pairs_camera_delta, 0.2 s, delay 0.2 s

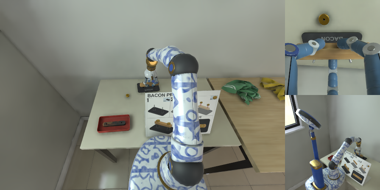R 57 -85 861, -1 62 79, -92 -31 23, 31, tips 0 -24 145, 19 7 144, -23 14 146. Base. Head -1 52. Camera 1595, 0 -62 -79

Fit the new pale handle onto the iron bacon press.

position x=-3 y=-29 z=+25 rotation rx=+1.1 ry=+0.2 rz=+0.7 grip=-15 thumb thumb_x=+0 thumb_y=+2 thumb_z=-1 index index_x=-4 index_y=+2 index_z=-1 middle middle_x=+9 middle_y=-6 middle_z=-4 | base forward=+0 left=+0 turn_left=+0.0 | head pan=-0.1 tilt=-0.1
